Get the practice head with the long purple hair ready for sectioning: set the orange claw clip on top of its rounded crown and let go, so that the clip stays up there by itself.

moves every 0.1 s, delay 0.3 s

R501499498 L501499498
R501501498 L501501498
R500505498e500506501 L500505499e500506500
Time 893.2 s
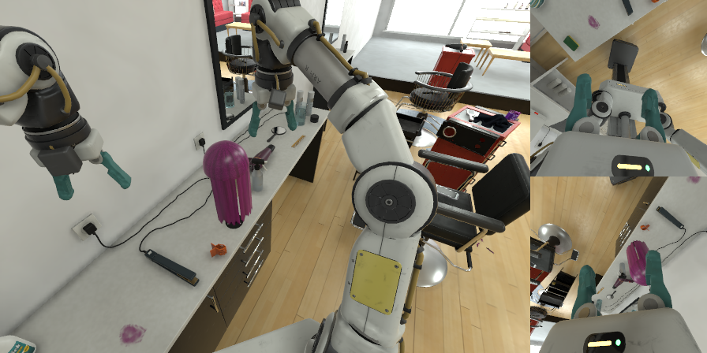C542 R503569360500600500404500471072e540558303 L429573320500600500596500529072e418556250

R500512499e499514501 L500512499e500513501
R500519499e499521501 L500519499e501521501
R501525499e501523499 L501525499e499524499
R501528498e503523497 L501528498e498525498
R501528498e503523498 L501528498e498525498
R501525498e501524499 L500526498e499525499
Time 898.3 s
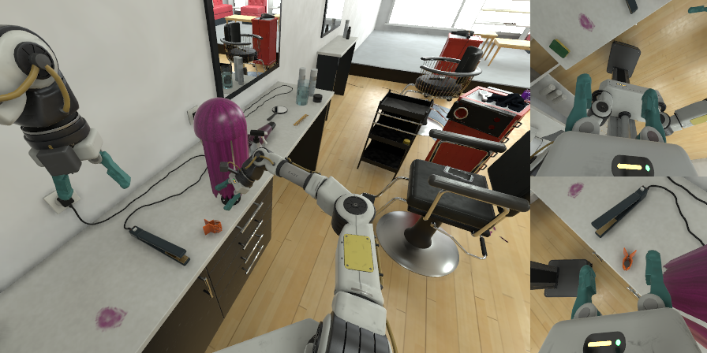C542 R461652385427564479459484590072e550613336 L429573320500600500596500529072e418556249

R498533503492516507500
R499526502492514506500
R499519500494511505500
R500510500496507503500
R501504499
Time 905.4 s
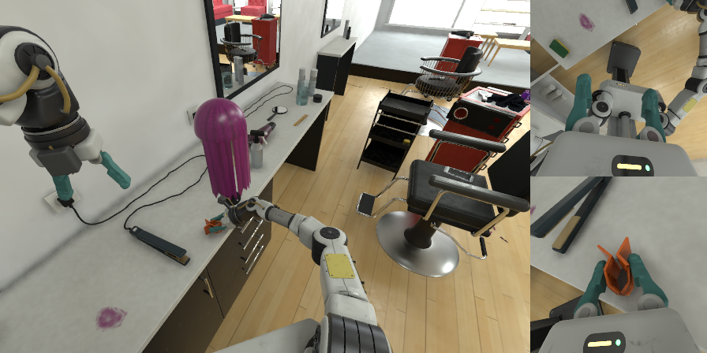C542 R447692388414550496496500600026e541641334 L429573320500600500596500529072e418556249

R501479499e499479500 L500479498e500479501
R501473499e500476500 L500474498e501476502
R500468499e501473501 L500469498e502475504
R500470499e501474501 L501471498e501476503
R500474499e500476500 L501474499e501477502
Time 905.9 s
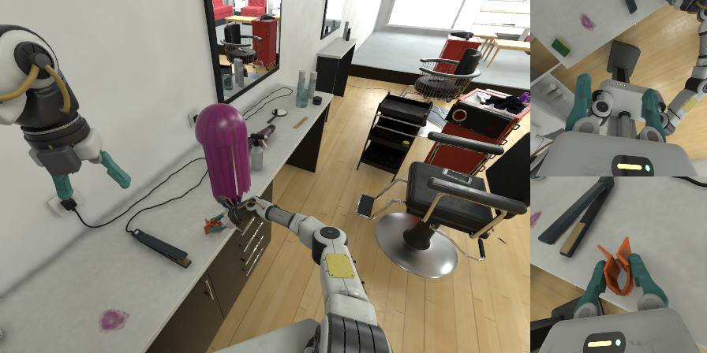C542 R447692388414550496496500600027e541642334 L429573320500600500596500529072e418557249

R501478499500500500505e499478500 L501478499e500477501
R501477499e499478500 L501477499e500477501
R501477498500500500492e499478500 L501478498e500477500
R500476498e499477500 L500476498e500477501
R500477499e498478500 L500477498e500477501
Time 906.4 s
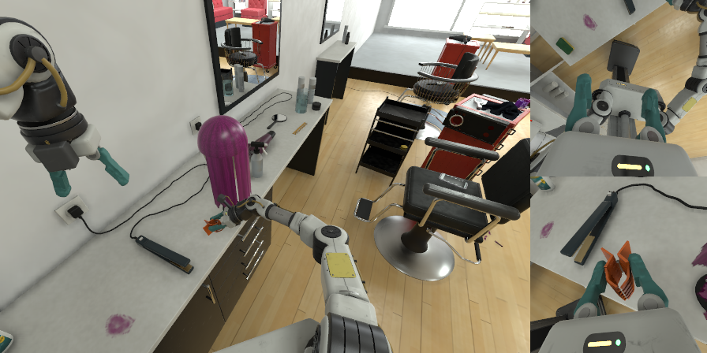C542 R447690388414550496496500600028e542641334 L429572320500600500596500529072e419557250

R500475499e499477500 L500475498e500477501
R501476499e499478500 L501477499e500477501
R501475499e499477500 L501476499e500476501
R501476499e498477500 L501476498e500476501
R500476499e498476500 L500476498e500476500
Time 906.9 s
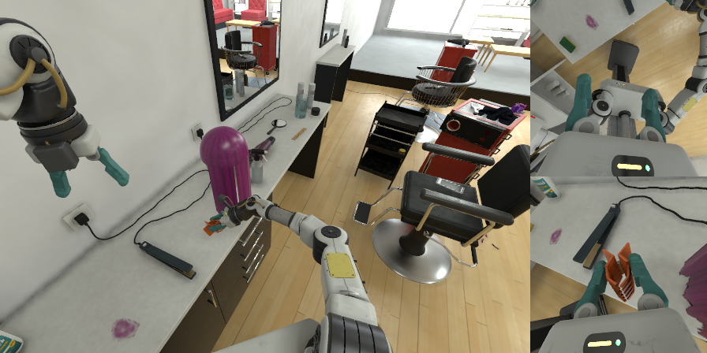C542 R447690388414550496496500600028e542642334 L429572320500600500596500529072e419557250

R500475498e499476500 L500476498e500476501
R500475499501500500504e499476500 L500476498e500476501
R500475499e499477500 L501475498e501476501
R501476499e498477500 L501476498e500476501
R501477499e498477500 L501477499e500476501
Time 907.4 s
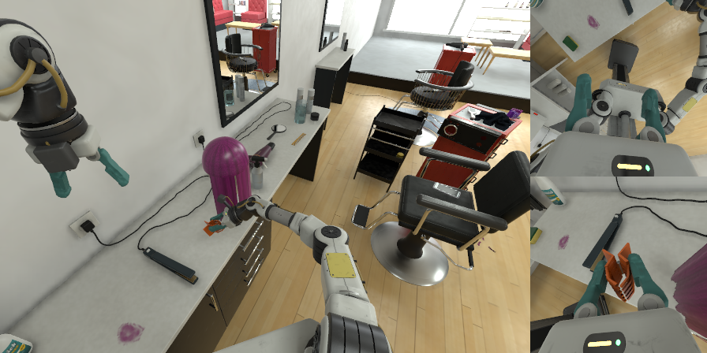C542 R447690388414550496496500600026e542642334 L429572320500600500596500529072e418557250

R501480499e497479499 L500481499e499477499
R500484499e496483499 L500485498e499480499
R500490498e497490499 L500491498e499488499
hold
hold
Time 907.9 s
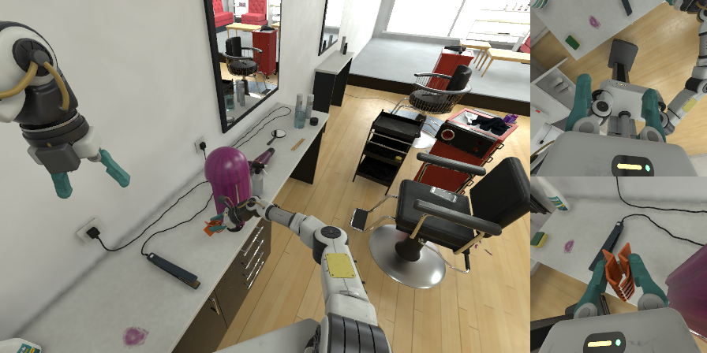C542 R447691388414550496496500600026e542642334 L429573320500600500596500529072e418557250

hold
hold
hold
R501488499
R500476499
R500461499 L501499498
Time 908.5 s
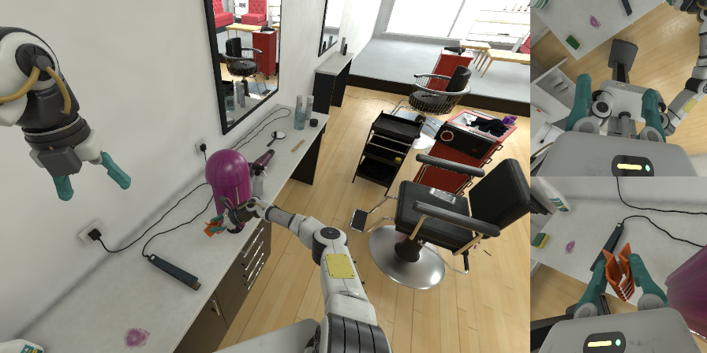C542 R447692388414550496496500600026e541642334 L429574320500600500596500529072e418556249

R500451499500502501500
R501442500500508502500
R501438501501514502500e524456502
R501435501501518503500e522445501
R501436501502518503500
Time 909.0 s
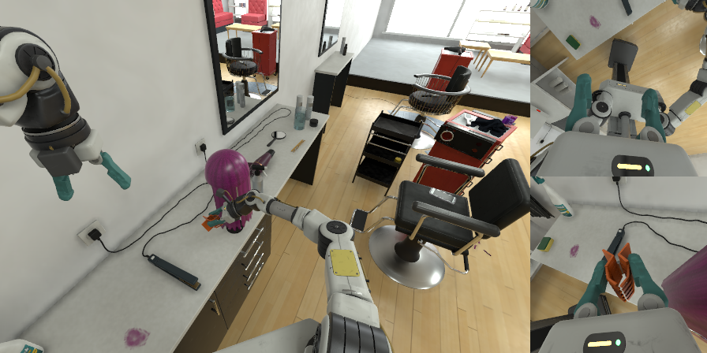C542 R447680388414550497497499600026e546635335 L429574320500600500596500529072e418556249

R501436501502518503500
R501436503502519503500
R501436508501519504500
R504438515501519503500 L500499498
R506442526502519503500
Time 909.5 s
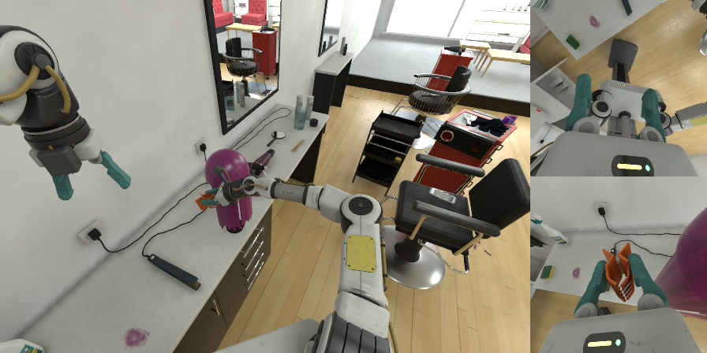C542 R447650389414547521523498597026e554609335 L429573320500600500596500529072e418556249

R509449537502519503500
R512461548502519503500e476479493
R515472555502519503500
R516484560502519503500
R517492561502520503500
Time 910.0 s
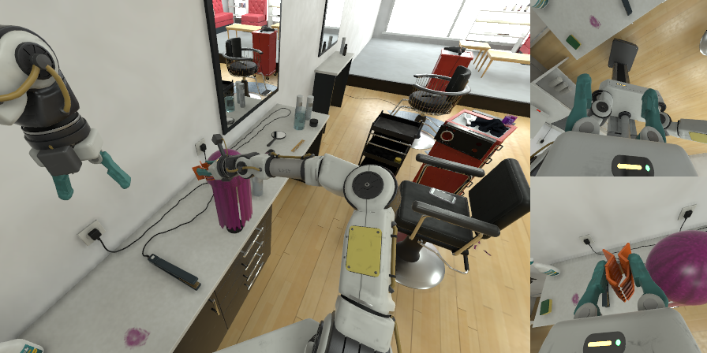C542 R449623399423542548552498586026e548581326 L429573320500600500596500529072e418556250

R516501554502519502500
R513508543502517501500
R509513527502514501500
R505515514502512501500
R503510505
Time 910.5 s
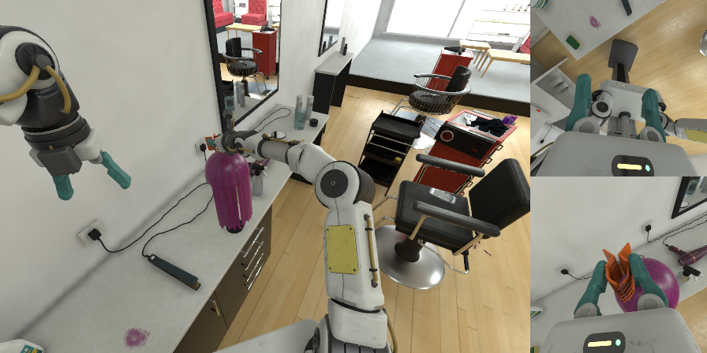C542 R456616426438537569575499567026e534581328 L429573320500600500596500529072e418556249

R502504501501504500500
hold
hold
hold
R501502498
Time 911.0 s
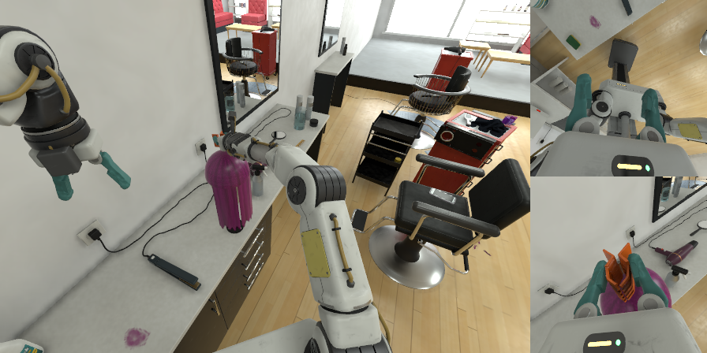C542 R458620434450534579584499554026e522580327 L429573320500600500596500529072e419556249

R500503498499500499500
R500505499
R501505500
R501505500
R501505499
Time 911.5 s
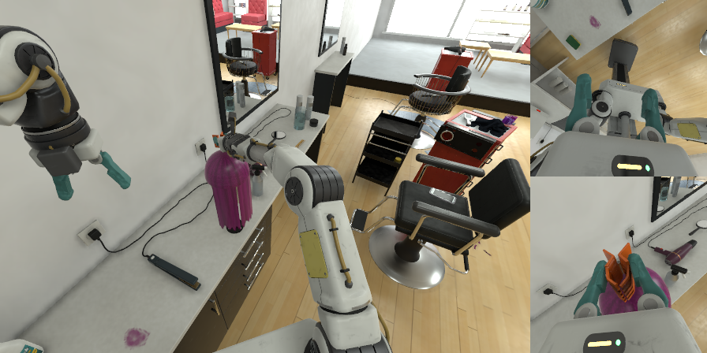C542 R458621434450535579585499553026e521580326 L429573320500600500596500529072e418556249

R501505499
R501505499
R501504500
R501505500
R501504499
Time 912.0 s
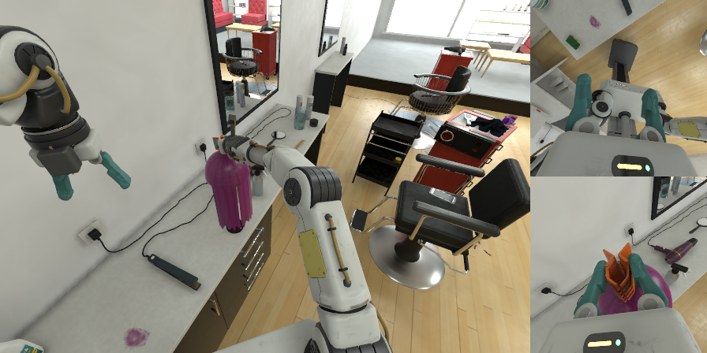C542 R458624434450535579584499553026e520581327 L429573320500600500596500529072e418556249

R501505499
R501504498
R501499498
hold
hold
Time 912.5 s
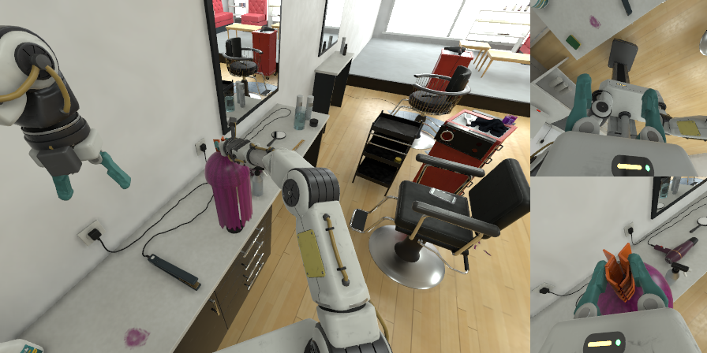C542 R458626435450535579585499553026e520583328 L429573320500600500596500529072e418556249

hold
hold
hold
R501498498500500500536
hold
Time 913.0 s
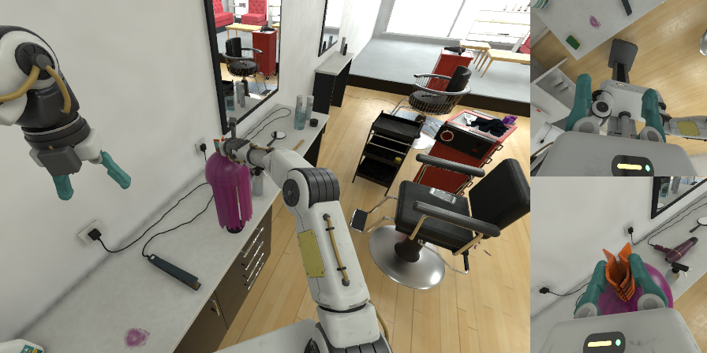C542 R458626435450536579585499553026e520583328 L429573320500600500596500529072e418556249

hold
R500499499
hold
hold
R502498496
R507494488
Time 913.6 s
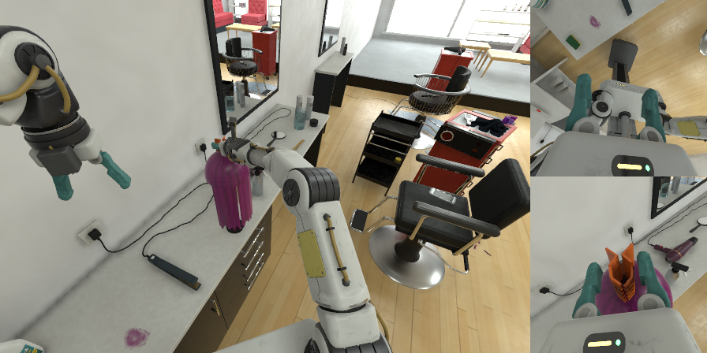C542 R459626435450536579585499553062e520582328 L429573320500600500596500529072e418556249

R514490478
R520486468
R524483461
R524482458
R523483457
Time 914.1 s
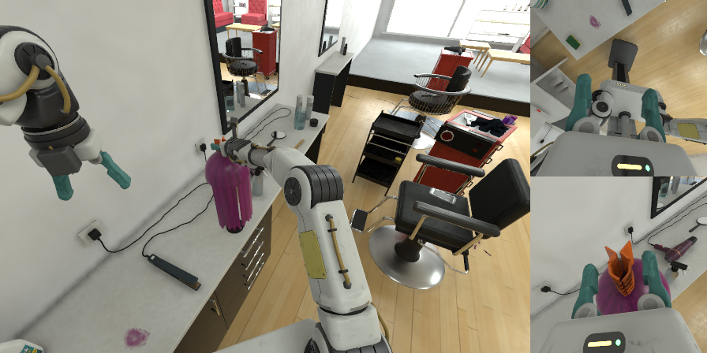C542 R461625431450535579585499553062e521578325 L429573320500600500596500529072e418556249

R521484457
R520485458
R516488463
R513491471
R507495484
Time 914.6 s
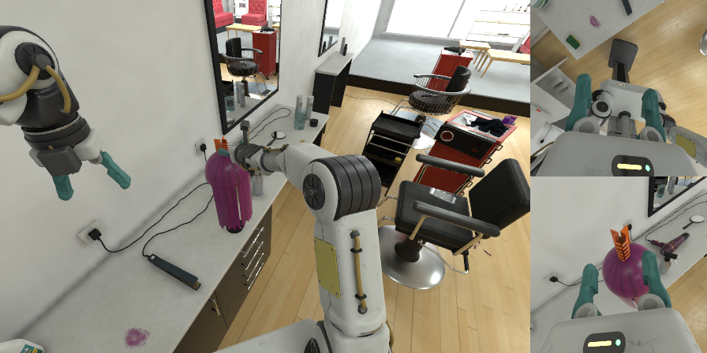C542 R471617413450535579585499553062e526561309 L429573320500600500596500529072e418556250

hold
hold
hold
R501499498
hold
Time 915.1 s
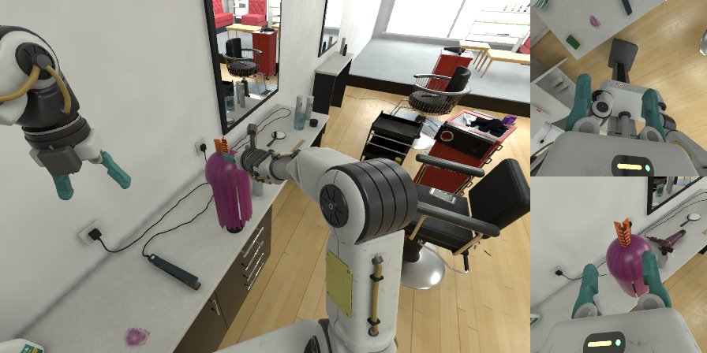C542 R476613402450535579585499553062e528555299 L429573321500600500596500529072e418556250

hold
hold
hold
hold
hold
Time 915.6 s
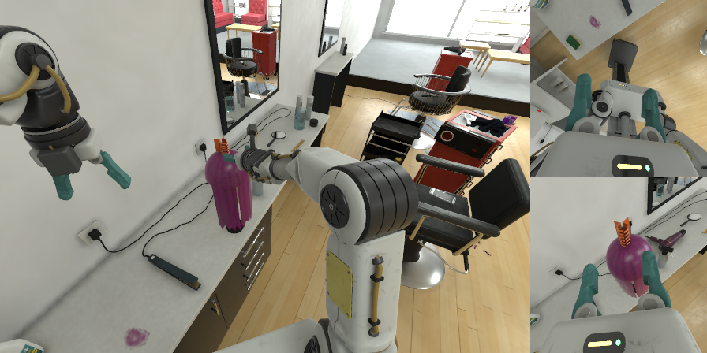C542 R476613402450536579585499553062e529555298 L429573320500600500596500529072e418556250

hold
hold
hold
hold
hold
